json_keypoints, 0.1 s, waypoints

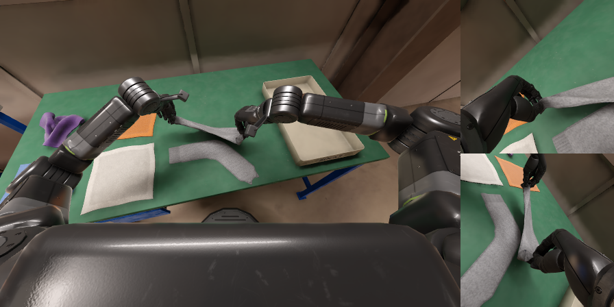R 409 -50 940, -1 0 -100, 71 71 -1, 0, tips 14 51 120, 17 57 126, 4 55 125, -13 50 122, -28 52 109. L 480 229 941, -1 0 -100, -99 -16 1, 0, tips 17 -43 122, 21 -58 125, 4 -56 125, -13 -51 122, -27 -54 109. Base. Head 0 60. Camera 66 1 1406, 48 0 -88, 0 -100 0
{"right": {"points": [410.1, -49.5, 1060.4, 402.0, -56.7, 940.5, 416.2, -42.6, 940.4], "thumb": [14.3, 51.1, 119.8], "index": [16.7, 57.3, 125.7], "middle": [3.7, 54.9, 124.8], "ring": [-12.7, 49.8, 121.6], "little": [-28.0, 51.9, 108.9]}, "left": {"points": [481.0, 228.6, 1061.2, 470.4, 227.2, 941.2, 490.1, 230.4, 941.1], "thumb": [16.6, -42.8, 122.1], "index": [21.2, -58.2, 125.0], "middle": [4.1, -56.1, 124.8], "ring": [-12.6, -51.3, 121.8], "little": [-27.5, -53.8, 109.2]}, "base": [0.0, 0.0, 0.000], "head": [0.000, 1.051]}

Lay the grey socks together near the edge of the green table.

{"right": {"points": [393.9, -54.4, 1050.4, 387.1, -61.8, 930.5, 401.1, -47.6, 930.4], "thumb": [18.6, 70.0, 109.2], "index": [19.8, 36.4, 116.6], "middle": [4.6, 47.2, 120.4], "ring": [-12.6, 50.5, 121.5], "little": [-27.8, 52.8, 108.9]}, "left": {"points": [464.8, 224.5, 1051.2, 455.2, 222.1, 931.1, 475.4, 225.5, 931.2], "thumb": [19.5, -69.7, 107.9], "index": [19.5, -40.1, 117.4], "middle": [4.6, -47.3, 120.6], "little": [-27.3, -54.3, 109.2]}, "base": [0.2, 0.1, 0.000], "head": [0.003, 1.048]}
